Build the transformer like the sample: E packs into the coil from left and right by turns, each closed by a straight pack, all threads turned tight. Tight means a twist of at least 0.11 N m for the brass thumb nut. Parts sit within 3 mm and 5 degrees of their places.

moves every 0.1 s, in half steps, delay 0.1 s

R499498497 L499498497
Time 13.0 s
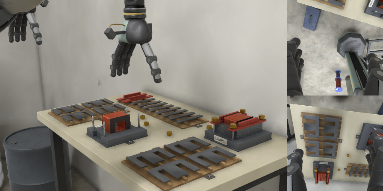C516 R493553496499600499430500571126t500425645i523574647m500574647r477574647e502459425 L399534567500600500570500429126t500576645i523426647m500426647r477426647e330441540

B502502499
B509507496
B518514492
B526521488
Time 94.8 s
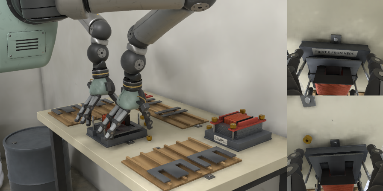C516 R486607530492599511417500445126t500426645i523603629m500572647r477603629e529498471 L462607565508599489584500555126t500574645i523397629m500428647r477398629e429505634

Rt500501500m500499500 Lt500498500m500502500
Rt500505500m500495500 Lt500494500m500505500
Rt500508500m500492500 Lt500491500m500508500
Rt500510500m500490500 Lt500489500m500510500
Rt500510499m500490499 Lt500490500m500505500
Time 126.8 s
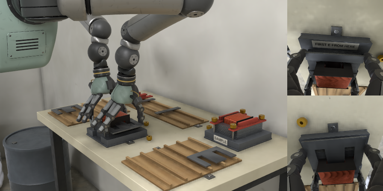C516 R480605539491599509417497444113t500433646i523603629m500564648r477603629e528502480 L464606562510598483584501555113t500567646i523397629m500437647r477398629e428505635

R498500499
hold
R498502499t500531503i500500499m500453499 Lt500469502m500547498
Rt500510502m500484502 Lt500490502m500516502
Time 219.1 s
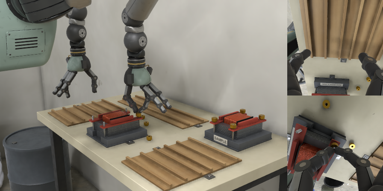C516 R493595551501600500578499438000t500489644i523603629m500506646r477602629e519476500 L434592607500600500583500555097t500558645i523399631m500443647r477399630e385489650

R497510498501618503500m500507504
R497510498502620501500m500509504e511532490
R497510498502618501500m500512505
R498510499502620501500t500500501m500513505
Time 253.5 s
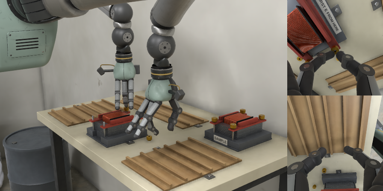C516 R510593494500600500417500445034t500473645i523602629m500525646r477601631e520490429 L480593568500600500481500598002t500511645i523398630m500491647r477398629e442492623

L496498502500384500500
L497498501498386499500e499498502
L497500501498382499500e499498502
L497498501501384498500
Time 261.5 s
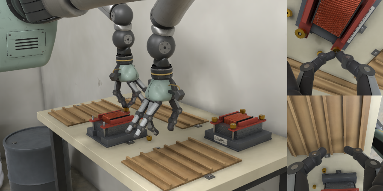C516 R510593494500600500417500445034t500473645i523602629m500525646r477601631e521489429 L481595568500600500427500569000t500511645i523398630m500493646r477398629e443488621

L493510503501618503500m500492504e506486490
L493510503501618503500e506484490
L493512503502620501500t500499500m500492504e509478486
L492512505502620501500m500492504e508476484
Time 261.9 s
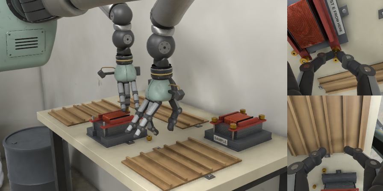C516 R510593494500600500417500445034t500473645i523602629m500525646r477601631e521489429 L481595568500600500505500600001t500512645i523398630m500493646r477398629e444483619

L494512506502618501500e509476482
L494512506502618501500e509478482
L494512506502618501500m500493504e510480480
L494512506502620501500m500495504e509478478
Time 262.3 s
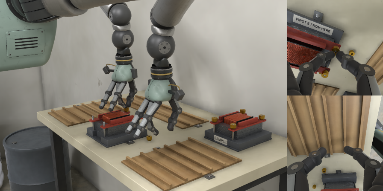C516 R510593494500600500417500445034t500473645i523602629m500525646r477601631e521489429 L480595568500600500580500561002t500511645i523398629m500492646r477398629e445477615

L496512507500618500500e508476476
L496512507500618500500m500496503
L498512506501620498500
L498512506501620498500m500496503e506498490
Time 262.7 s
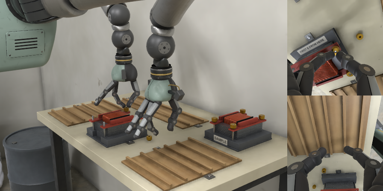C516 R510593494500600500417500445034t500473645i523602629m500525646r477601631e521489429 L480595568500600499598500478001t500511645i523398629m500492646r477398629e446471611

L500512507501618498500e505506496
L501512506500618500500e504512500
L502512504500618500500e507508497
L502512501501618498500e504510500
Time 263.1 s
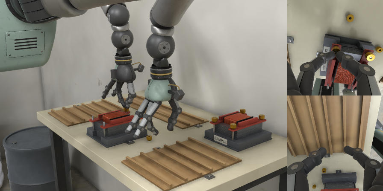C516 R510593494500600500417500445034t500473645i523602629m500525646r477601631e521489429 L480595568499600500547500412000t500511645i523398629m500493646r477398629e446470610

L502512501499618497500m500493504e503512502
L501512498498618499500m500492504e502514504
L501512498499618502500m500491504e504510500
L499512497499620502500m500489505e507498488
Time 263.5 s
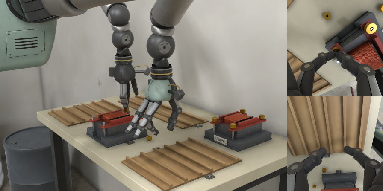C516 R510593494500600500417500445034t500473645i523602629m500525646r477601631e521489429 L480595569500600501463501407000t500511645i523398629m500494646r477398629e446471610

L498510496500612500500t500501500m500488505e508488479
L497510498498570499500m500487505e506494487
L497510498497528501500m500486505e504502493
Le505508496
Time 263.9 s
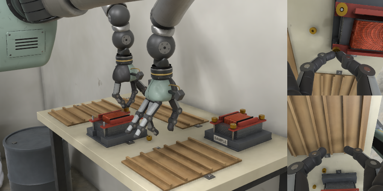C516 R510593494500600500417500445034t500473645i523602629m500525646r477601631e521489429 L481595569500600500416500446000t500512645i523398629m500493646r477398629e447468608

L497510498500502500500m500486505
hold
Lt500499500m500487505
Lm500488505
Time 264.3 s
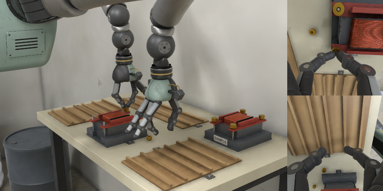C516 R510593494500600500417500445034t500473645i523602629m500525646r477601631e521489429 L481595569500600501415501447001t500512645i523398629m500493645r477398629e447468607

L497500501m500489505
L497490501499494502500t500500501
L499490502500452500500
L497494501498410499500t500501500m500501500
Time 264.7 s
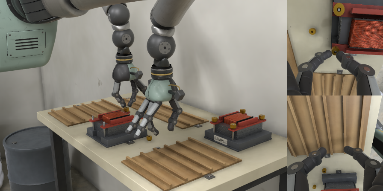C516 R510593494500600500417500445034t500473645i523602629m500525646r477601631e521489429 L481594569500600501424500436010t500511645i523398629m500483650r477398629e446468608

L496498500498388499500m500507497
L494500501500384500500m500508497
L496500500500384500500m500506498
L497498501500386500500m500503499e498524515
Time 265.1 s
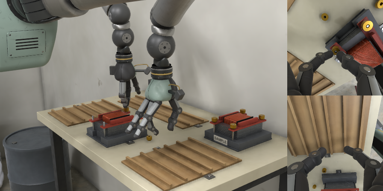C516 R510593494500600500417500445034t500473645i523602629m500525646r477601631e521489429 L480594568500600500498500400004t500512645i523398629m500490647r477398629e444474615

L497498501501386498500
L497500498501384498500
L496500500500382500500
L497500501500384500500
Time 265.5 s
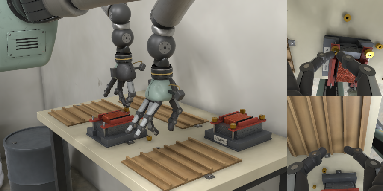C516 R510593494500600500417500445034t500473645i523602629m500525646r477601631e521489429 L480594568500600500575500434003t500512645i523398629m500491647r477398629e443480618

L497500501500384500500e497526512
L497500501500384500500
L498498499500384500500
L497498501500384500500
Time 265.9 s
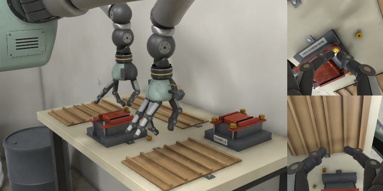C516 R510593494500600500417500445034t500473645i523602629m500525646r477601631e521489429 L480594568500600500599500514003t500512645i523398629m500491647r477398629e442486621

L496500500500384500500e496524510
L497500501501384498500
L498498499501384498500
L498500499500382500500e501510503
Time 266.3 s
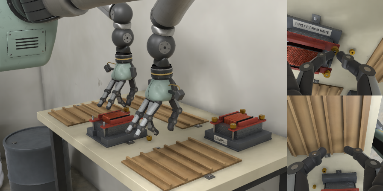C516 R510593494500600500417500445034t500473645i523602629m500525646r477601631e521489429 L480594568500600500553500585003t500512645i523398629m500491647r477398629e442492623

L498500499500384500500e503496495
L497498501500384500500
L497498501500384500500e500504500
L499496502500382500500e502492497
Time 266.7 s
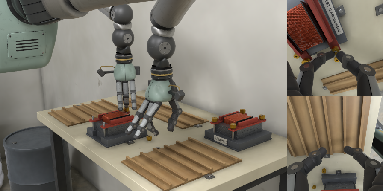C516 R510593494500600500417500445034t500473645i523602629m500525646r477601631e520490429 L481594568500600500469500595003t500512645i523398629m500491647r477398629e442492623

L497500501500384500500
L497500501500384500500e501498498
L496498502501386498500
L496498502501386498500e498514503
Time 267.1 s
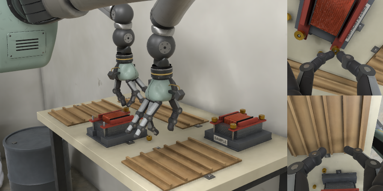C516 R510593494500600500417500445034t500473645i523602629m500525646r477601631e520490429 L481594568500600500408500539003t500512645i523398629m500491647r477398629e442492623

L496500502498384499500
L497500501498390499500
L497510501500430500500e501518503
L497518501500484500500
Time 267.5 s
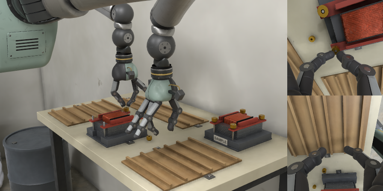C516 R510593494500600500417500445034t500473645i523602629m500525646r477601631e521490429 L480595568500600500405500468003t500512645i523398629m500491647r477398629e441497624

L498514499501544498500
L494510498500592500500t500499500
L494510498499616502500m500497503e507478493
L493510500501620503500m500496503
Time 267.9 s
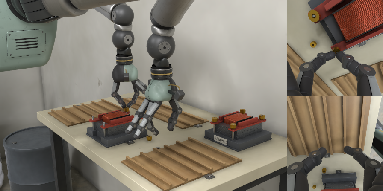C516 R510593494500600500417500445034t500473645i523602629m500525646r477601631e521489429 L481595568500600500402501521001t500512645i523398629m500493645r477398629e442493623

L493510500502620501500t500499500
L493510500502620501500t500499500m500496504
L492510502499618502500
L491510504501618503500m500495504
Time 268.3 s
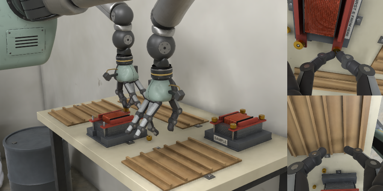C516 R510593494500600500417500445034t500473645i523602629m500525646r477601631e521489429 L481595568501600500453501588000t500511645i523398629m500494646r477398629e443489621

L492512505502618501500t500500499m500498501
L492512505502620501500t500501500m500496501
L494512506502620501500m500495501e507478485
L493510507502620501500m500494502e508472479
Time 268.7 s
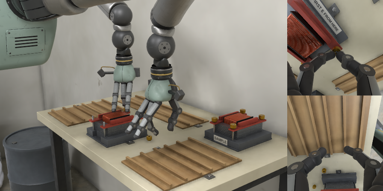C516 R510593494500600500417500445034t500473645i523602629m500525646r477601631e521489429 L481596567500600500537500593001t500511645i523398629m500492645r477398629e444484619

L494510506502618501500m500494504e509478482
L494510506502618501500m500497504e509478482
L496510507500620500500t500502501m500500503e508476479
L496510507500618500500t500501501m500502503e508476479
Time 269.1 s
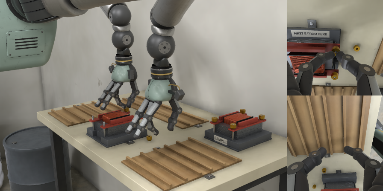C516 R510593494500600500417500445034t500473645i523602629m500525646r477601631e521489429 L480595568500600499595500532002t500512645i523398629m500492646r477398629e445477615

L497510508501618498500m500502502e509478478
L500512507501620498500t500499500e510480476
L503512507501620498500m500499502e510484476
L504512505501620498500m500498503e506500490
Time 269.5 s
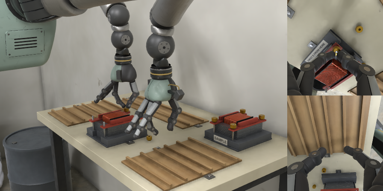C516 R510593494500600500417500445034t500473645i523602629m500525646r477601631e521489429 L480595568500600500586500448001t500512645i523398629m500493646r477398629e446471611

L502512504501618498500m500496503e504510498
L503512502500618500500m500495503e504512500
L502512501500618500500m500493503e506504494
L503512499498620499500m500492504e503512502
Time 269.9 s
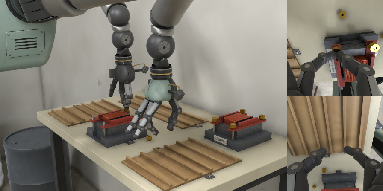C516 R510593494500600500417500445034t500473645i523602629m500525646r477601631e521489429 L480595569499600501517501401000t500511645i523398629m500494646r477398629e446471610

L501512498498620499500t500500499m500490504e503512502
L501512498498618499500m500489504e506500490
L499512497500620500500m500487505
L499510497500610500500m500487505
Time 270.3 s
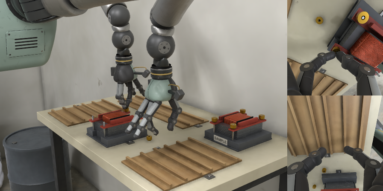C516 R510593494500600500417500445034t500473645i523602629m500525646r477601631e521489429 L480596569500600501435501424000t500511644i523398629m500494645r477398629e447469608

L499510497497570501500
L498510496497528501500t500500501
Lm500488505
L499510494
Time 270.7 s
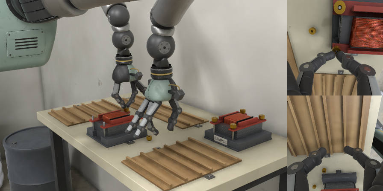C516 R510593494500600500417500445034t500473645i523602629m500525646r477601631e521489429 L480596569500600500415500447000t500511645i523398629m500493645r477398629e447467607

L499508494i500499499m500492504
L499500494m500498501
L499490494498496499500t500501500i500499500m500500499
L498490499500460500500m500500499
L497494501500420500500t500504500m500497500
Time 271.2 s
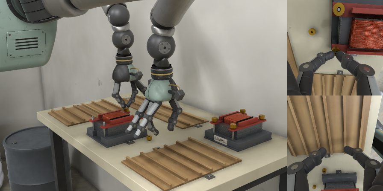C516 R510593494500600500417500445034t500473645i523602629m500525646r477601631e521489429 L481595568500600500418500443001t500511645i523398630m500492645r477398629e446467607

L494498501500402500500t500507500m500492501
L494498501500398500500t500510500m500488501
L497500501500398500500t500510500m500489501e497522519
L497500501501398498500
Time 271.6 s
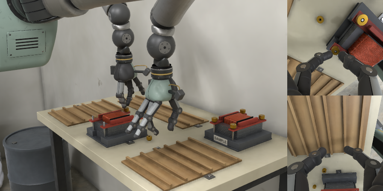C516 R510593494500600500417500445034t500473645i523602629m500525646r477601631e521489429 L480594569499600500477500403017t500518645i523398629m500484646r477398629e445472612

L497500501501398498500
L496500500500398500500
L496498500500398500500
L496498500500398500500e496522514
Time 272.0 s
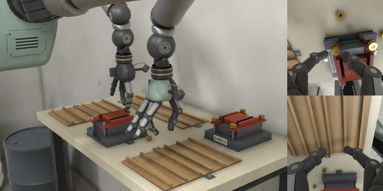C516 R510593494500600500417500445034t500473645i523602629m500525646r477601631e521489429 L480594569499600500551500414027t500523645i523397629m500479647r477398629e444478617

L497500501501398498500
L498502499501404498500
L497508501500440500500
L497516501500478500500
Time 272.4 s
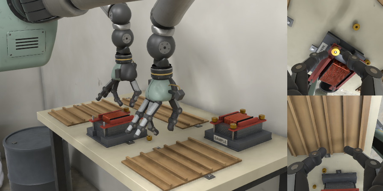C516 R510593494500600500417500445034t500473645i523602629m500525646r477601631e521489429 L480595568500600500595500468027t500524645i523397629m500479647r477398629e443483619

L499522502
L497520501
L497510501
hold
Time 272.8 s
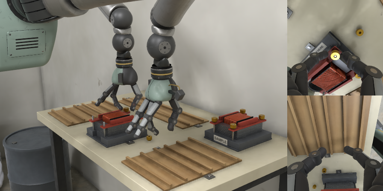C516 R510593494500600500417500445034t500473645i523602629m500525646r477601631e521489429 L480599569500600500596500472027t500524645i523397629m500479647r477398629e444485619

L497500501
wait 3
L496498500t500496500m500503500
L495498497t500492500m500507500
Lt500489500m500510500
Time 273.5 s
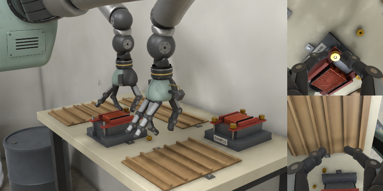C516 R510593494500600500417500445034t500473645i523602629m500525646r477601631e521489429 L480599568500600500596500472025t500522645i523397629m500480647r477398629e444485619

Lt500496499i500501501m500505499
Lt500495497i500503503m500509496r500503503
Lt500495497i500504503m500510495r500504503
Lt500494497i500505504m500512495r500505504
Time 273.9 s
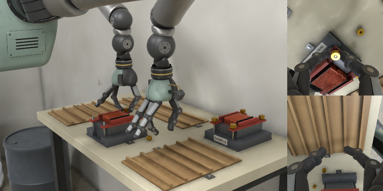C516 R510593494500600500417500445034t500473645i523602629m500525646r477601631e521489429 L480599568500600500596500471018t500518645i523399630m500482647r477399630e445486618

L498496499498502499500t500493497i500506504m500513495r500506505
L498496499498518499500t500492497i500504503m500514494
L498498499500534500500t500491497i500503503m500515494r500505504
L497498498500542500500t500490496i500503502m500516493r500505503e506482487
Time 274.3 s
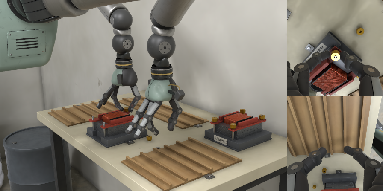C516 R510593494500600500417500445034t500473645i523602629m500525646r477601631e521489429 L480599568500600500593500463014t500517644i523405635m500486645r477405635e445485618

L497496501500544500500t500489496i500505503m500515494r500504503
L497496501500544500500i500507504m500517494r500505503
L497498501500544500500t500488495i500504503m500518492r500504503
L497498501498544499500t500487495m500520492r500503502
